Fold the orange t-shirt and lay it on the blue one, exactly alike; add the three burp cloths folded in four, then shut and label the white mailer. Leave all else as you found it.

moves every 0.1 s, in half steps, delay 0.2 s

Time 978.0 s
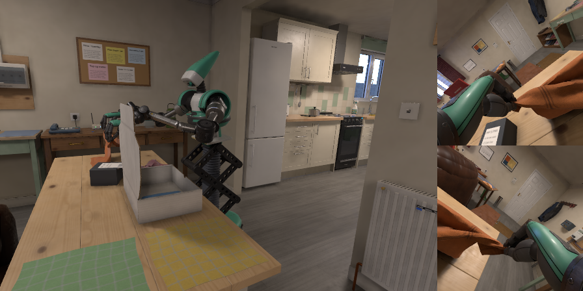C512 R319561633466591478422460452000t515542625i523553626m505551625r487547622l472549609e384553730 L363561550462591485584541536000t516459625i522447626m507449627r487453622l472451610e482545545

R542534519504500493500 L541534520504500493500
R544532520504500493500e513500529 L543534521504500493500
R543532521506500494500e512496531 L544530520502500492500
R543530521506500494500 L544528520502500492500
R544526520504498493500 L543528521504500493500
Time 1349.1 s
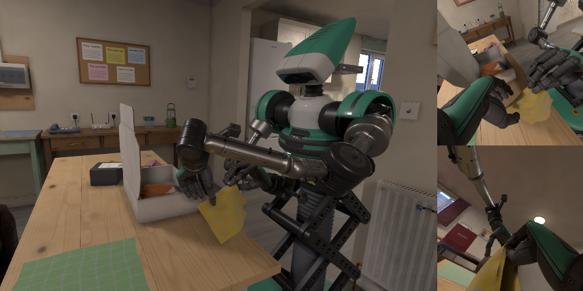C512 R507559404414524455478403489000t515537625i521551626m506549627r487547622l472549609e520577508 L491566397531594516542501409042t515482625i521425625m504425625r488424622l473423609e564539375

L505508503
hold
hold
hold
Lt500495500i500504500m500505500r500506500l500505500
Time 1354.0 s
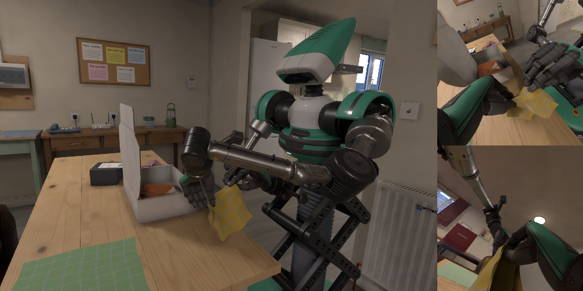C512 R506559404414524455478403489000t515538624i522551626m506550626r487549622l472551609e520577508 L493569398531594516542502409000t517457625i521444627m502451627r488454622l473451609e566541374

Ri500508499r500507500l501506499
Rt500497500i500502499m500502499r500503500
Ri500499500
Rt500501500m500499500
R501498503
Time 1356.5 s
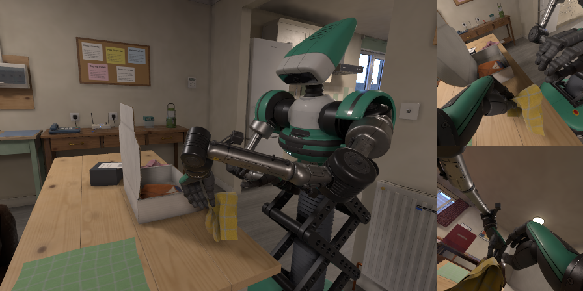C512 R515556409414524455478403489019t515530624i521564625m504564625r487564622l472566609e523579509 L493569398531594516542502409000t517457625i521444627m502451627r488454622l473451609e566541374

hold
hold
hold
hold
hold
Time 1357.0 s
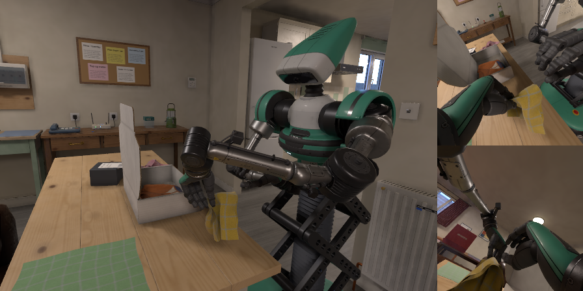C512 R515556408414524455478403489019t515530624i521564625m504564625r487564622l472566609e523579509 L493569398531594516542502409000t517457625i521444627m502451627r488454622l473451609e566541374

hold
R495500509503500495500 L502492501498496503500
R487500518507498488500 L500484500497490505500
R484498523509496485500e486498527 L500480500496488507500
R483498525510496483500e486498527 L500478500496488507500
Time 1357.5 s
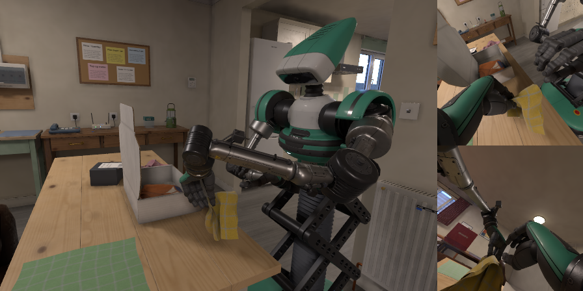C512 R514557410415528455475404487019t515530624i521564625m504564625r487564622l472566609e523579510 L493568398529594516544501410000t517457625i521444627m502451627r488454622l473451609e567541374

R483498525511496481500e491500527 L498478499495486509500
R480498525511496481500e492500528 L499476497495486509500
R479498527512496479500e491498530 L503476499495484509500
R478498529512496479500e491496530 L502476501495484509500
R477498530513496478500e491494527 L502478501494484510500
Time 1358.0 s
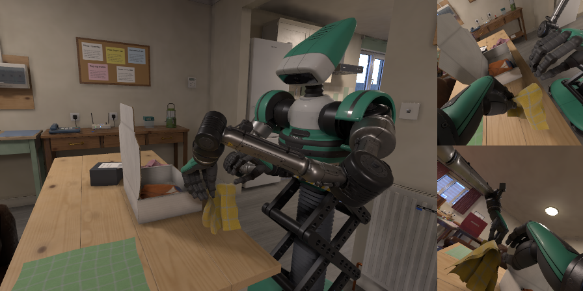C512 R510557416423546455460411476019t515530624i521564625m504564625r487564622l472566609e520579518 L492563397520597514555501416000t517457625i521444627m502451626r488454622l473451609e572542370

R475498529513496478500 L500480500492482509500
R475496529514498481500 L500480500493480508500
R472496530513498482500 L502480501494478506500
R472496530510498483500 L502482501493474503500
R474496531509500485500 L502484501495470501500
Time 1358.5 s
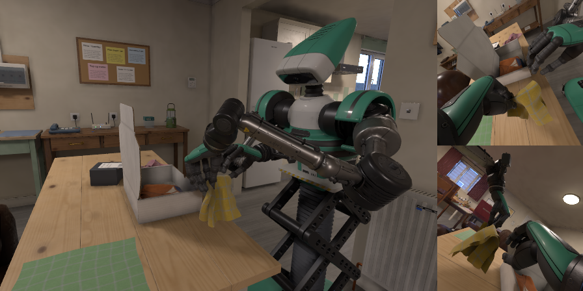C512 R504557425436566460444425464019t515530624i521564625m504564625r487564622l472566609e517578526 L492557397510599511569501427000t517457625i521444627m502451626r488454622l473451609e578541366

R471496532510502487500 L501484503495468501500
R470498531510502487500 L502482501495468501500
R470498531509500485500e485484524 L502482501493470500500
R470496531509500485500e483482525 L502484501493470500500
R469494532510500487500 L501484503493468500500
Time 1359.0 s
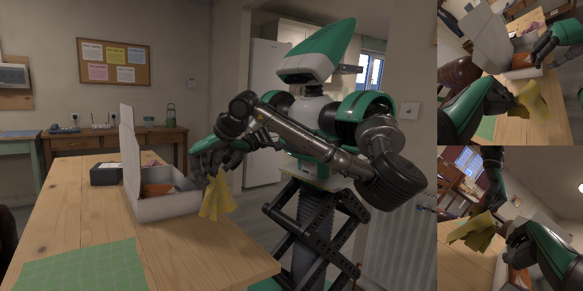C512 R496557433447578466435437458019t515530624i521564625m504564625r487564622l472566609e515575532 L492552397505600507586499450000t517457625i521444627m502452626r488454622l473451609e583540363

R470496531510500487500 L501484503493468500500
R471496529508500486500 L502484501493468500500
R469494528508502486500 L503486502495468501500
R469494528510502487500 L503486502495470501500e498484496
R469494528510500487500 L503486502493470500500
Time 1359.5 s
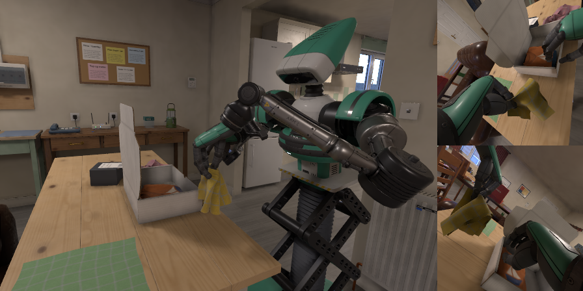C512 R488557442458587473427450453019t515530624i521564625m504564625r487564622l472566609e512571539 L493548398503600502597497478000t517457625i521443627m502452626r488454622l473451609e584538362

R468494525508500486500 L502488501493470500500
R469494524508500486500 L502490504494472499500
R471494525510500487500 L502490504494472499500
R471494525509500489500 L503492502495472501500
R471494520507500488500 L503494502495474501500
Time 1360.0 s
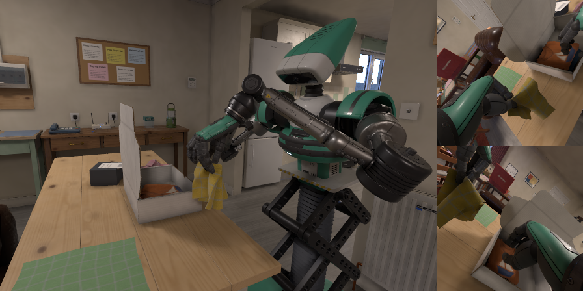C512 R480556450470593481421464449019t515530624i521564625m504564625r487564622l472566609e509568542 L493545398503600497600497506000t517457625i521443627m502452626r488454622l473451609e582534362

R474494519507500488500 L503494502494476499500
R474494519506502490500 L503494502494476499500
R475494518508502491500 L502496504496478500500
R478494517508500491500 L502496504495478501500
R479494515505500491500 L503498502495480501500
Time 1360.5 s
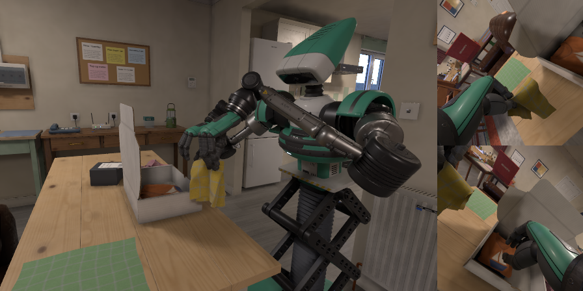C512 R474555456481597487418477448019t515530624i521564625m504564625r487564622l472566609e506565543 L494544398504600493595498530000t518457625i521443627m502452626r488454622l473451609e578533363

R480496514505500491500 L503498502497482501500
R483494513504500493500 L503498502497484501500
R491496506502500497500 L502500501497490501500
R496498502
hold
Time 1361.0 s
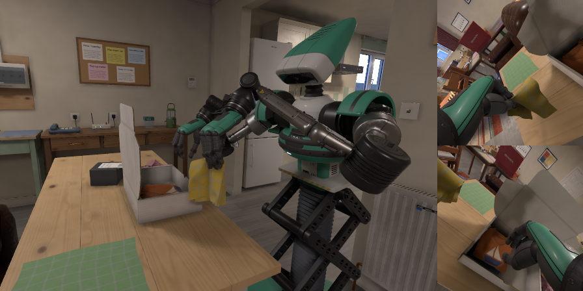C512 R469553460488599492417486447019t515530624i521564625m504564625r487564622l472566609e504562543 L495543399504599491589500546000t518457625i521443627m502452626r488454622l473451609e574532365

hold
hold
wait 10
B500498500
B499492500
B498484500
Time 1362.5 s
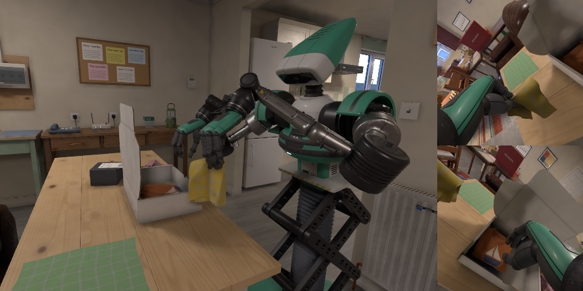C512 R468553460488599492417486447019t515530624i521564625m504564625r487564622l472566609e504562543 L495543399504599491589501546000t518457625i521443627m502452626r488454622l473451609e574532365

B497476500
B496468500
L499498506 B495462500
B495457501
B494452501
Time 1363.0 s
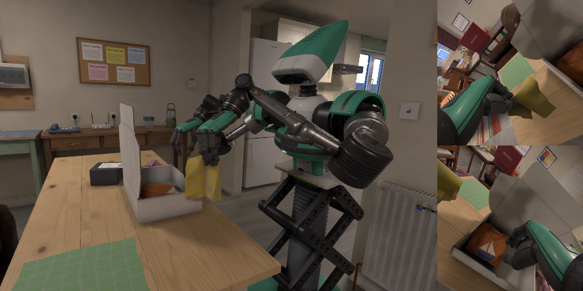C512 R465553469488599492417486447019t515530624i521564625m504564625r487564622l472566609e500562552 L491543408504599491589501546000t518457625i521443627m502452626r488454622l473451609e571532375

B494448500
B493445500
B493444500
B493443501
B493443501
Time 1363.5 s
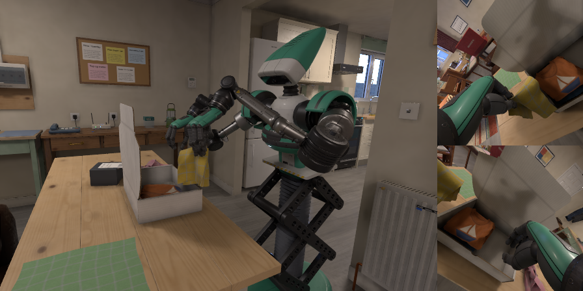C512 R456553491488599492417486447019t515530624i521564625m504564625r487564622l472566609e491562577 L483543430504599491589501546000t518457625i521443627m502452626r488454622l473451609e561532400

B493443500
B494446500
B494449500
B494454500
B495459500
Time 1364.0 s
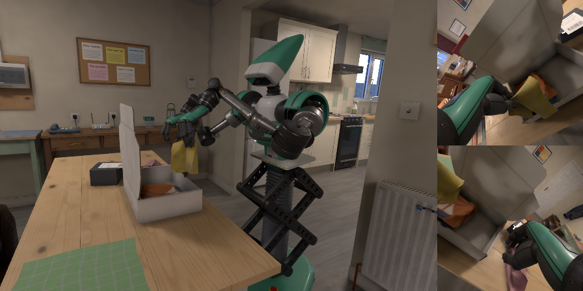C512 R444553524488599492417486446019t515530624i521564625m504564625r487564622l472566609e479562606 L471543463504599490589501546000t518457625i521443627m502452626r488454622l473452609e550532429

B496465501
B497471501
B497478500
B498486500
B499494500
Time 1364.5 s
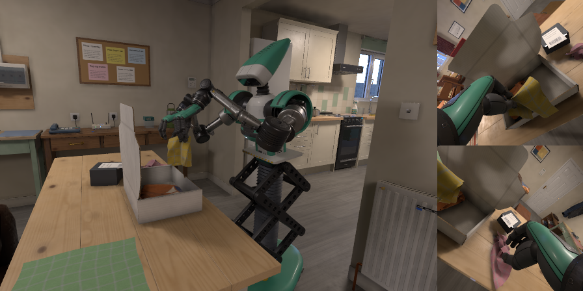C512 R436553543488599492417486446019t515530624i521564625m504564625r487564622l472566609e472562626 L463543483504599490588501547000t518457625i521443627m502452626r488454622l473452609e543532449

hold
hold
hold
hold
hold
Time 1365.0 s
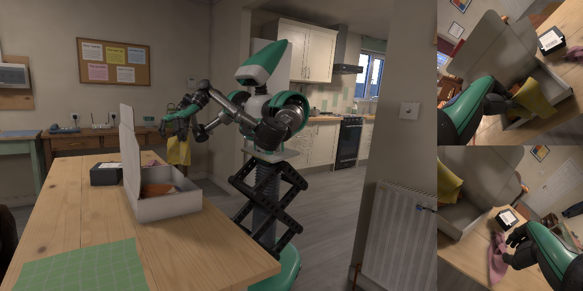C512 R435553547488599492417486446019t515530624i521564625m504564625r487564622l472566609e470562630 L462543486504599490588501547000t518457625i521443627m502452626r488454622l473451609e541532453

hold
hold
hold
hold
hold
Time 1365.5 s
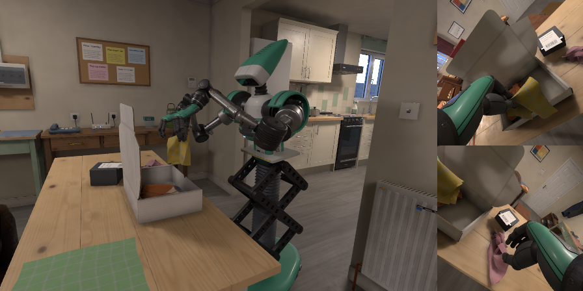C512 R435553547488599492417486446019t515530624i521564625m504564625r487564622l472566609e470562630 L462543486504599491588501547000t518457625i521443627m502452626r488454622l473451609e541532453

hold
hold
hold
hold
hold
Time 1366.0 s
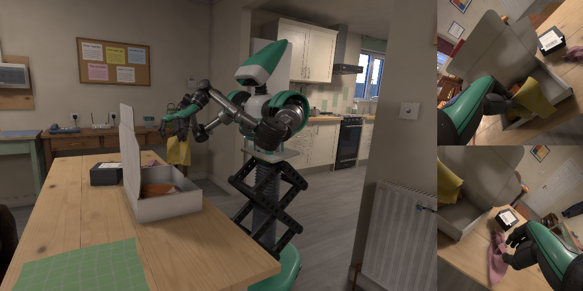C512 R435553547488599492417486446019t515530624i521564625m504564625r487564622l472566609e470562630 L462543486504599491588501547000t518457625i521443627m502452626r488454622l473451609e541532453

hold
hold
hold
hold
hold
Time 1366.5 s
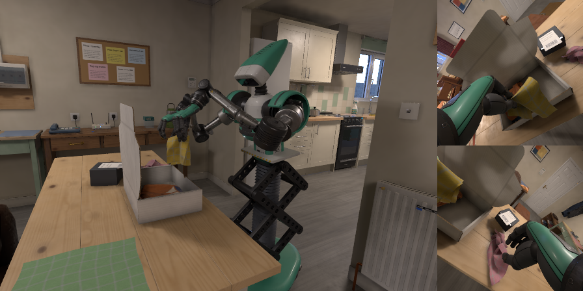C512 R435553547488599492417486446019t515530624i521564625m504564625r487564622l472566609e470562630 L462543486504599491588501547000t518457625i521443627m502452626r488454622l473451609e541532453

hold
hold
hold
hold
hold
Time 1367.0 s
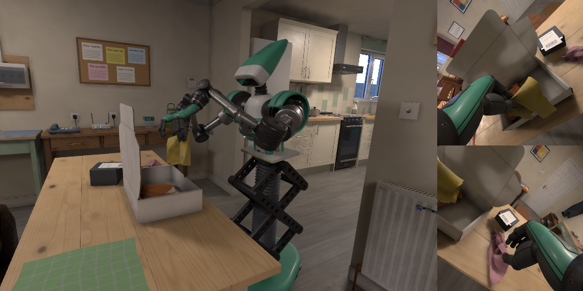C512 R435553547488599492417486446019t515530624i521564625m504564625r487564622l472566609e470562630 L462543486504599491588501547000t518457625i521443627m502452626r488454622l473451609e541532453

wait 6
L505500510501500498500e498490499
L513500522505500496500e500478496
L515500525508500495500e501474494
L517502526506500494500e500474496
L516504528507500492500e499476497
L514504527509500494500e498474499
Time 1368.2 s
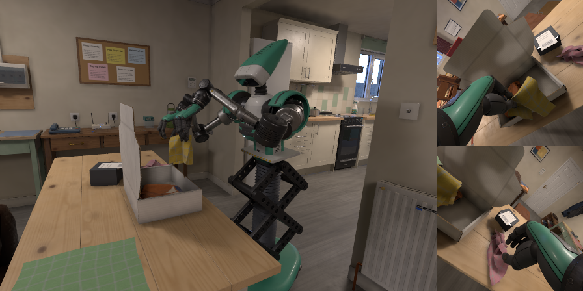C512 R435553547488599492417486446019t515530624i521564625m504564625r487564622l472566609e470562630 L464543490507600493589497546000t518457625i521443627m502452626r488454622l473452609e541528452

L514506527509498494500e499476497
L514508527509498494500e498480499
L513510529509500494500e496490502
L511516528509500494500
L511524528508500495500
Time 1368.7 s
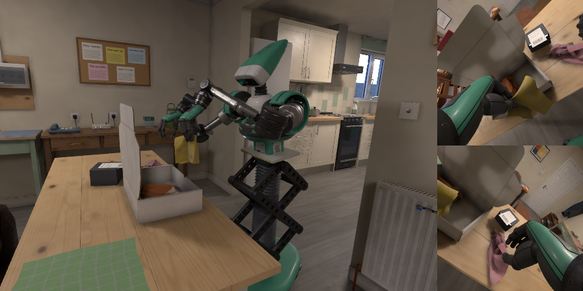C512 R435553547488599492417486446019t515530624i521564625m504564625r487564622l472566609e470562630 L468545497513599500588489547000t518457625i521443627m502452626r488454622l473452609e541522451

L511534528509498496500
L506538520509498496500
L503542511507500497500
L500546504504500498500
L498548499
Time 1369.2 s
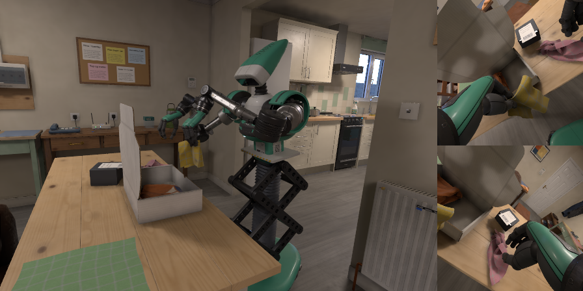C512 R435554547488599492417486446019t515530624i521564625m504564625r487564622l472566609e471562630 L471553505518598508587481546000t518457625i521443627m502452626r488454622l473452609e540525452

L495542497
L490534494499500502500
L481526489
L473520483498500503500
L465514481
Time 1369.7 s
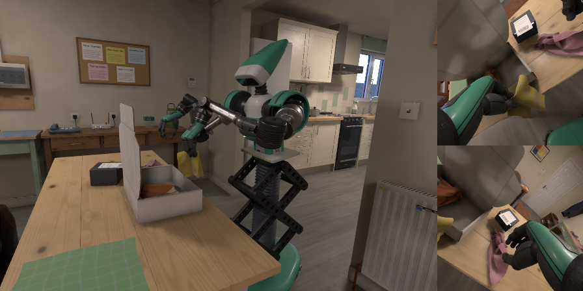C512 R435553547488599492417486446019t515530624i521564625m504564625r487564622l472566609e471562630 L470565505518598510587479545000t518457625i521443627m502452626r488454622l473452609e542531452

L461512479498500503500
L461512479e490496505
L463512480500500504500
L465510481e490510508
L470512484498500503500e489514510
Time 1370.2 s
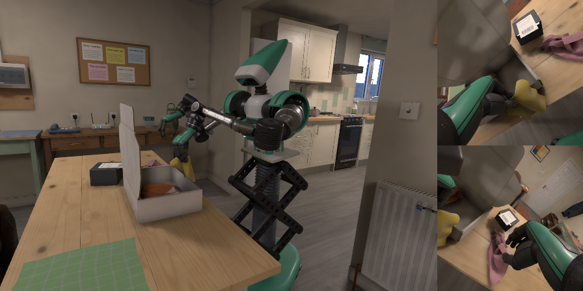C512 R435553547488599492417486446019t515530624i521564625m504564625r487564622l472566609e471562630 L460569500516598508587482546000t518457625i521443627m502452626r488454622l473452609e540532454

L472512485
L472510485
L473510486498500503500
L477510488
L479508488
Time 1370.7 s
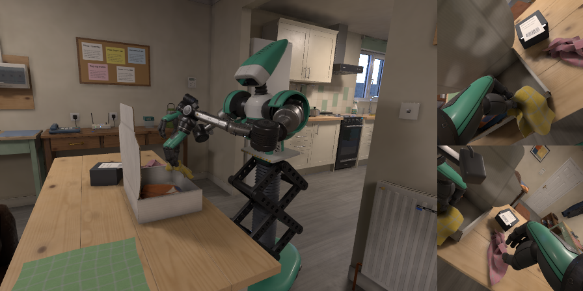C512 R435553547488599492417486446019t515530624i521564625m504564625r487564622l472566609e471562630 L451572495515599508587484546000t518457625i521443627m502452626r488454622l473452609e537534456

L481508489499498502500
L490504494
L497500498499500502500
hold
hold
